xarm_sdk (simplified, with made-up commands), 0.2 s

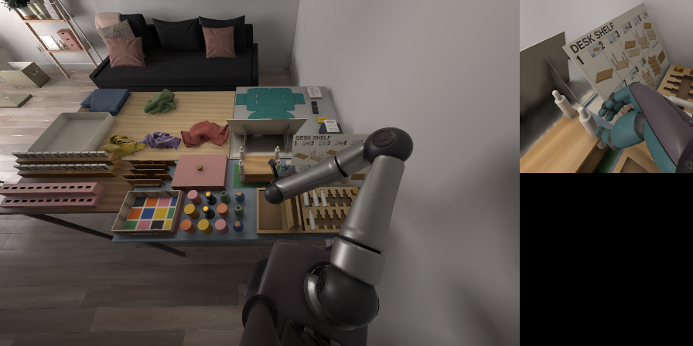R 471 260 173, 53 49 -69, 68 -74 -1, 14, tips 15 32 124, 24 61 125, 6 62 125, -9 40 66, -21 39 60. Camera 7 181 868, 49 20 -84, 38 -92 0
arm.set_servo_cartesian([470.7, 259.8, 173.3, -179.5, -46.4, 42.3])
arm.set_gripper_position(128)
arm.move_thumb(15.2, 32.0, 124.0)
arm.move_index(23.5, 61.3, 125.3)
arm.move_middle(6.3, 61.6, 124.6)
arm.move_ring(-9.5, 40.0, 65.9)
arm.move_little(-21.4, 39.3, 59.6)

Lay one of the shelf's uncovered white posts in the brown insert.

arm.set_servo_cartesian([479.3, 268.3, 167.2, -179.9, -48.0, 43.0])
arm.move_thumb(15.4, 31.9, 124.0)
arm.move_index(23.2, 61.3, 125.3)
arm.move_middle(6.3, 61.7, 124.6)
arm.move_ring(-9.5, 40.0, 65.7)
arm.move_little(-21.1, 38.5, 58.8)
